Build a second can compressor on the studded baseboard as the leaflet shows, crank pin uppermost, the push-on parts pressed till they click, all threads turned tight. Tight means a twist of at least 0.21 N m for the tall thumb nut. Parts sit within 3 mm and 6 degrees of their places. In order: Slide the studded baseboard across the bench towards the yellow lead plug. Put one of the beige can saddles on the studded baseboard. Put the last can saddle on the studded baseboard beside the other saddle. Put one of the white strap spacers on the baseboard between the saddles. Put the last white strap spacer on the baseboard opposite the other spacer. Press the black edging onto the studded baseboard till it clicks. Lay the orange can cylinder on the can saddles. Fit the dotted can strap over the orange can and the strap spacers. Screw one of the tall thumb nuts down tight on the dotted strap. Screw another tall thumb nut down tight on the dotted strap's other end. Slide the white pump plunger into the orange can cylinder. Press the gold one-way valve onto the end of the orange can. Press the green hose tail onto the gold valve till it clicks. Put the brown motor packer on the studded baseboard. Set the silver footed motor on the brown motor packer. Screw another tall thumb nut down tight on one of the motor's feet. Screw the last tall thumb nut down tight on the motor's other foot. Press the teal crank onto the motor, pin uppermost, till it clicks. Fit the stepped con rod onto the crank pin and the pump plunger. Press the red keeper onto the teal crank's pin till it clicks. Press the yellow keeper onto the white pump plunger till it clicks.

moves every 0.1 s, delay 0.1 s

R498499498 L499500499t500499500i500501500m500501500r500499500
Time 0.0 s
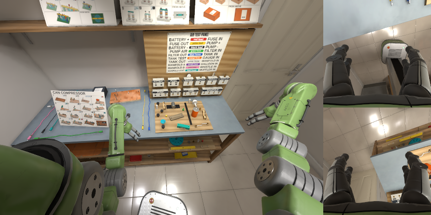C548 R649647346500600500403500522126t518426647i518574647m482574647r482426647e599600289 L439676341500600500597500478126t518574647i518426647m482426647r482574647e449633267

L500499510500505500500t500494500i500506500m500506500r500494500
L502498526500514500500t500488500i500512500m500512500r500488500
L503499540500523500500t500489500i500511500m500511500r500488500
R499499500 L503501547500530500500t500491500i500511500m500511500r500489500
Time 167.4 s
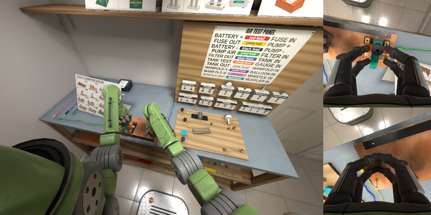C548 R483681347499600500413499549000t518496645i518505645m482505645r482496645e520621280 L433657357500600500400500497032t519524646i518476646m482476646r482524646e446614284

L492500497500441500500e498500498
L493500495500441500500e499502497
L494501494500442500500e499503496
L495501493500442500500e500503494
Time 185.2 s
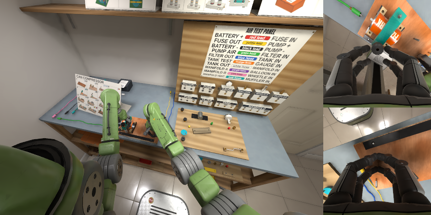C548 R483680347499600500413499549000t518496645i518505645m482505645r482496645e521621280 L434657348500600500593500536029t518522647i518477647m482477646r482523647e447616276

L500500500500504500500t500499500i500506500m500505500r500495500
L499501500499505500500i500502500m500505500r500495500
L499501500499508500500t500494498i500507497m500505498r500494498
L498501500500514500500t500485495i500517493m500515494r500485494
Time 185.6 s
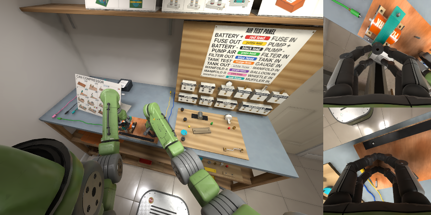C548 R483680347499600500413499549000t518496645i518505645m482505645r482496645e521621280 L434657348500600500595500530024t518521647i518481647m482483646r482516647e447616276

L497501500500523500500t500478490i500527487m500523488r500476487
Re501504498 L495500500500532500500t500477490i500529486m500521489r500478488e498509503
L493500502500544500500m500515493r500485493e497507504
Re501504498 L492500503500553500500t500479491i500528487m500514494r500487494e497504505
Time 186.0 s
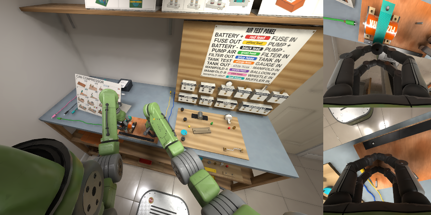C548 R483680347499600500413499549000t518496645i518505645m482505645r482496645e520620280 L432657348500600500600500491020t518518646i518482646m482494641r482505641e447618277

L492500505500557500500m500513494e497500505
L492500506500559500500t500480492i500527488m500512494r500488494e497498506
L494500508500559500500t500481492i500525489m500511494r500489494e497497507
L496500509500558500500t500482493i500524490m500510495r500490495e498497508
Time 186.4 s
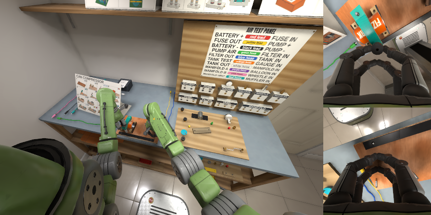C548 R483680347499600500413499549000t518496645i518505645m482506645r482496645e521619280 L429657350500600500560500420020t519518647i518482646m482494642r482505642e446618279

L498500509500558500500t500483493i500523491m500509496r500491496e498497508
L500500510500559500500i500522491m500508496r500492496e499497507
L502500510500559500500t500484494m500507497e500496507
L504500509500559500500i500521492r500493497e500497506
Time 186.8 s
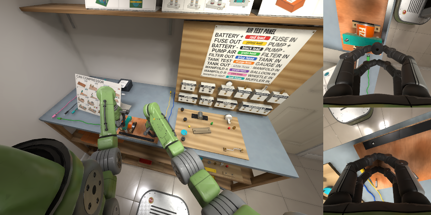C548 R483680347499600500413499549000t518496645i518505645m482505645r482496645e521620280 L429657354500600500480500402020t519518647i518482646m482494642r482506642e445618282

L505500508501559500500e501498505
L507500507501559500500t500485494m500506497e501498504
Re501512498 L508500505500558500500i501520492r500494497e502497503
Re501511498 L509500503500559500500t499486495i501519493m500505498r500495498e502500502
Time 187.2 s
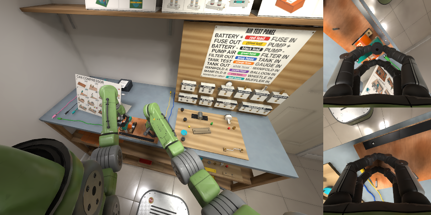C548 R483681347499600500413499549000t518496645i518505645m482505645r482496645e521620280 L431658357500600500413500451020t519518647i518482647m482494642r482506642e445617284

L509500501500559500500t499487495i501519493m500504498e503500499
L509500500500559500500i501519493e503499497
L509500498500558500500t500487495i501518493r500496498e503500496
L508500496500558500500i501518493e503504495
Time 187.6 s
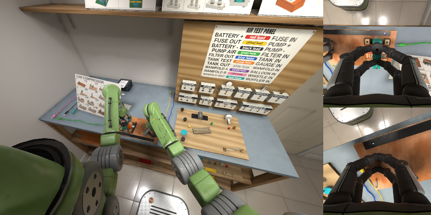C548 R483680347499600500413499549000t518496645i518505645m482505645r482496645e521620280 L434657357500600500406500534020t518518647i518481647m482494643r482506643e446616285

L507500494500559500500i501518493e503504493
L506500493500559500500e502503492
Re501504498 L503501492500558500500e502504493
L502501491500559500500e501503492
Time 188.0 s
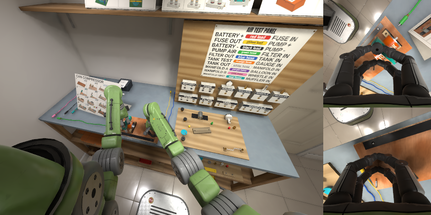C548 R483680347499600500413499549000t518496645i518505645m482505645r482496645e521620280 L437657354500600500464500593020t518518647i518481647m482494642r482506643e447616282

Re501503498 L500500491500559500500e501504493
Re501503498 L498500492500557500500e500505494
L497500494500544500500
L498500496500530500500
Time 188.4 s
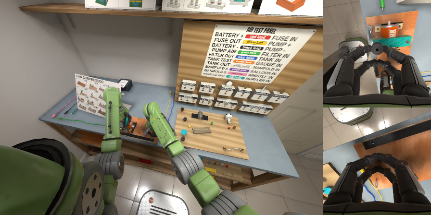C548 R483680347499600500413499549000t518496645i518505645m482505645r482496645e520619280 L437657351500600500544500590020t518518647i518482647m482494642r482506643e448618279

L499500498500516501500
hold
hold
L500500501499497500500t500490497i501513496m500503499r500497499
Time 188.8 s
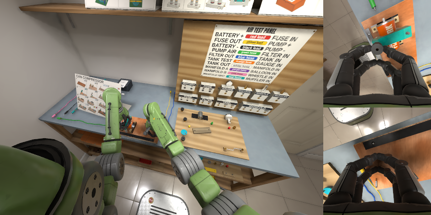C548 R483680347499600500413499549000t518496645i518505645m482505645r482496645e521619280 L437657350500600500561500579020t518518647i518482647m482494642r482506643e448620278

L500500501499495500500t500497499i500505499m500501500r500499500
L500500501500491500500t500501500i500499500m500499500r500501500
L501501502500486500500t500501500i500499500m500499500r500501500
L502501504500477500500t500501500i500498500m500498500r500502500
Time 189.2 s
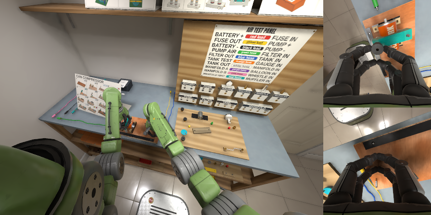C548 R483680347499600500413499549000t518496645i518505645m482506645r482496645e520619280 L437657350500600500553500585024t518520647i518481647m482493643r482507643e448619279

L502500506500468500500t500501500i500497500m500497500r500503500
L501500507500456500500t500505499i500494500m500492501r500508501
L501500509500447500500t500505499m500489502r500512502
Re501504498 L499500509500442500500t500502500i500498500m500489503r500511503e499494506
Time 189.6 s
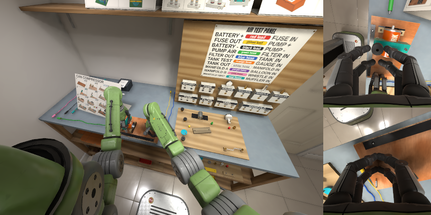C548 R483680347499600500413499549000t518496645i518505645m482505645r482496645e521619280 L437657353500600499502501600031t518524647i518476647m482487643r482512644e448616280

L497500509501441500500t500499500i500501500m500492503r500508503e499497507
L496501508501441500500m500495502r500505502e498498506
L494500507500441500500e498497506
L493500505500442500500m500498500r500502500e497497505
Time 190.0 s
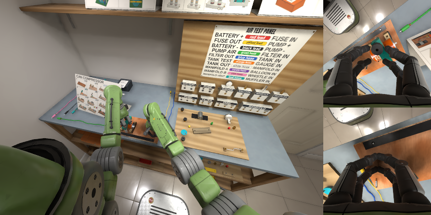C548 R483680347499600500413499549000t518496645i518505645m482505645r482496645e521619280 L436657356500600500426500567032t518524647i518476647m482478647r482522647e447614282

L492500504500442500500e497498504
L492500502500441500500e497500502
L492501500500441500500e497500501
L492500498500441500500e498500499
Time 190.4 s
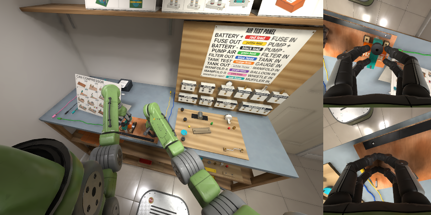C548 R483680347499600500413499549000t518496645i518505645m482505645r482496645e521619280 L432657357500600500401500488032t518524647i518476647m482476647r482524647e446614284

L492500496500441500500e498501497
L493500495500442500500e499502496
L495500494500442500500e499503495
L497500493500441500500e500503494
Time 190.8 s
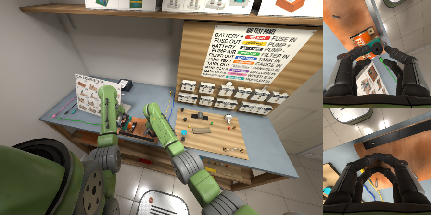C548 R483680347499600500413499549000t518496645i518505645m482505645r482496645e521619280 L429657355500600500444500417032t518524647i518476647m482476647r482524647e445614283

L498501492499441500500e500503493
L500501491499441500500e501504493
L502500492500442500500e502503493
Re501504498 L504500493500441500500e502503493
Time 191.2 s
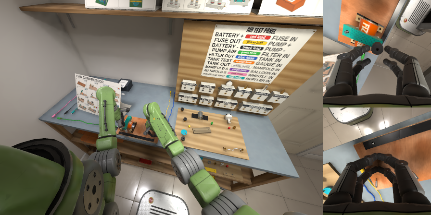C548 R483679347499600500413499549000t518496645i518505645m482505645r482496645e521619280 L429657351500600500527500404032t518524647i518476647m482476647r482524647e445615280

L506500493500441500500e502502493
Re501503498 L507501494500441500500e503503494
L508501496500442500500e503502496
L509500499500442500500e502500498
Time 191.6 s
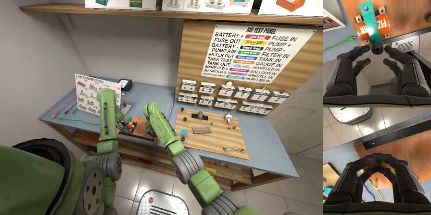C548 R483680347499600500413499549000t518496645i518505645m482505645r482496645e521619280 L431657349500600500590501457032t518524647i518476647m482476647r482524647e446616277

L509500500500443500500e502498498
L507501501500455499500e502496499
L505501501500470499500e501498500
L503500501500485500500e500500501
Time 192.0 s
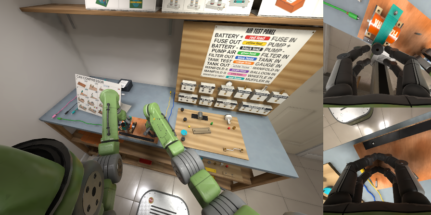C548 R483681347499600500413499549000t518496645i518505645m482506645r482496645e521619280 L434658348500600500596500527032t518524647i518476647m482476647r482524647e447617276

L501500501
L500500501500499500500
hold
hold
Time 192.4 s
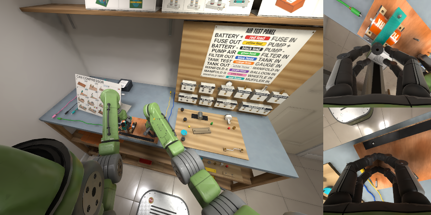C548 R483681347499600500413499549000t518496645i518505645m482505645r482496645e521619280 L435658349500600500593500536032t518524647i518476647m482476647r482524647e447616276

L500500500500501500500t500497500i500504500m500503500r500497500
L500500500500503500500t500491500i500506500m500508500r500491500
L500500501499504500500t500495500i500506500m500510500r500490500
L499500501499505500500t501500500i500506500m500505500r500494500
L498501500500508500500t500498499i500502499m500502500r500498500
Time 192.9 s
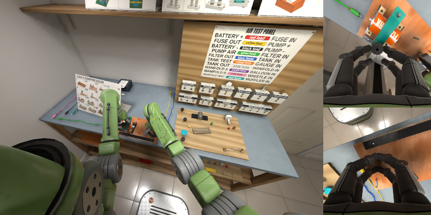C548 R483681347499600500413499549000t518496645i518505645m482506645r482496645e521619280 L434657349500600500595500533024t518520647i518480647m482482647r482517647e447616276

L498501500500514500500t500486495i500516493m500513494r500487494
L497501500500523500500t500476490i500529486m500526487r500474486
L495500500500532500500t500470485i500537479m500533480r500467479
L493500501500543500500i500537479m500524485r500475485
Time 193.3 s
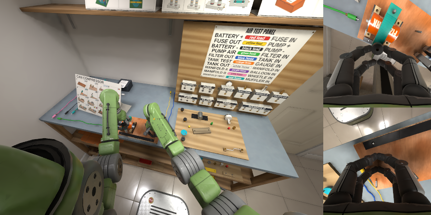C548 R483681347499600500413499549000t518496645i518505645m482505645r482496645e521619280 L433658348500600500599500513020t518518647i518482646m482494642r482505642e447617276

L492500503500551500500i500537479m500524485
L492500504500554500500t500472486e497503505
L493500506500555500500e498500505
L494500507500555500500e498498506
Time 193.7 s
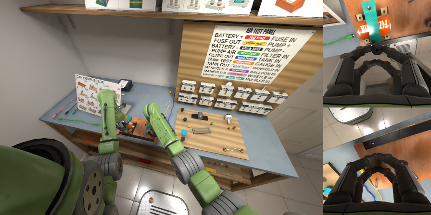C548 R483681347499600500413499549000t518496645i518505645m482506645r482496645e521619280 L430658349500600500584500446019t519518646i518482646m482495642r482505642e446620278

L496500508501555500500t499473487i500536480m500523486r500477486e498498506
L497500509501556500500e498497506
L499500509500555500500e499497507
L500500509500555501500e499497507
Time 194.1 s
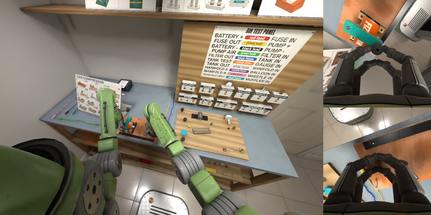C548 R483681347499600500413499549000t518496645i518505645m482506645r482496645e521619280 L429658352500600500519500402019t518517646i518482646m482495642r482505642e445619281

Re501506498 L502500509500555501500e500496506
L504500508500556500500t500474487i501536481m500522487r500478486e500497505
L505500507500556500500e501498505
L506500506500556500500e501499504
